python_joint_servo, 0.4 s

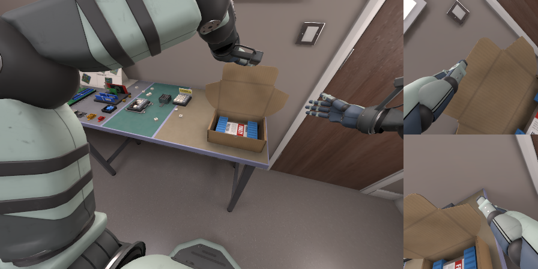R joints 159 8 -29 103 -65 -6 69, 547 -185 1031, 18 96 -20, 89 -25 -37, 25, tips 47 87 63, 23 121 81, 3 128 86, -15 122 82. L joints 151 13 62 77 57 -23 -31, 557 39 1080, 19 -5 -98, -95 26 -20, 26, tips 50 -85 63, 22 -121 81, 3 -128 86, -15 -120 83. Torso joints 524. Base. Head 16 45. Camera 132 22 1259, 68 20 -71, 28 -96 0
right.servo_j([2.777, 0.142, -0.511, 1.796, -1.131, -0.110, 1.198])
right.gripper.move(0.025)
right.move_thumb(0.047, 0.087, 0.063)
right.move_index(0.023, 0.121, 0.081)
right.move_middle(0.003, 0.128, 0.086)
right.move_ring(-0.015, 0.122, 0.082)
left.servo_j([2.641, 0.223, 1.084, 1.352, 1.002, -0.396, -0.548])
left.gripper.move(0.026)
left.move_thumb(0.050, -0.085, 0.063)
left.move_index(0.022, -0.121, 0.081)
left.move_middle(0.003, -0.128, 0.086)
left.move_ring(-0.015, -0.120, 0.083)
torso.move(0.524)
base.move(0.000, 0.000, 0.000)
head.move(0.282, 0.786)

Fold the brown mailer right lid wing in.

right.servo_j([2.779, 0.141, -0.511, 1.797, -1.131, -0.111, 1.198])
right.move_index(0.023, 0.122, 0.080)
right.move_ring(-0.015, 0.121, 0.081)
left.servo_j([2.575, 0.177, 1.037, 1.236, 0.929, -0.364, -0.594])
left.gripper.move(0.025)
left.move_thumb(0.047, -0.087, 0.063)
left.move_index(0.023, -0.120, 0.081)
left.move_middle(0.003, -0.129, 0.085)
left.move_ring(-0.014, -0.121, 0.082)
